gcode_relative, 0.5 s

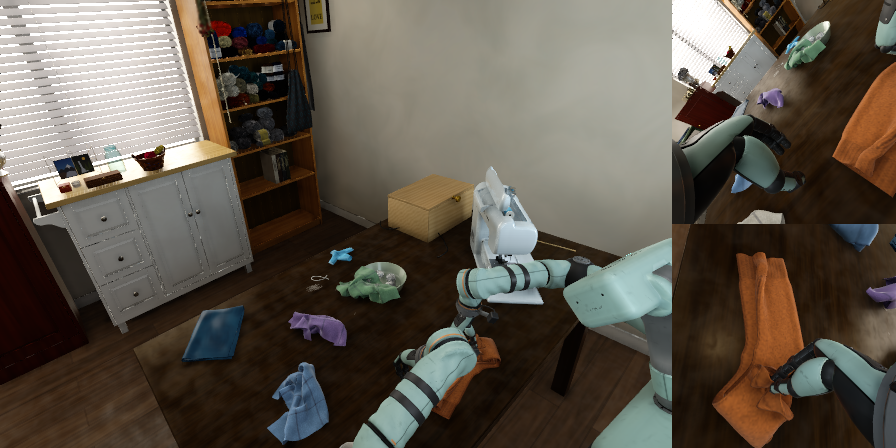R 544 -60 44, -30 -43 -85, 49 70 -52, 0, tips 13 34 106, 18 44 106, 2 41 106. L 509 190 118, 0 1 -100, -100 -9 0, 35, tips 13 -16 104, 18 -63 106, 3 -63 105. Base. Camera 84 600 845, 77 -44 -47, -54 -84 -8

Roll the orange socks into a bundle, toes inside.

T1 G91 G1 X0.8 Y0.8 Z-2.3 A-0.7 B0.4 C0.0 S0.0
T1 M100 (thumb) -2.0 -21.0 5.7
T1 M100 (index) 1.1 16.2 3.9
T1 M100 (middle) -0.7 14.8 2.6
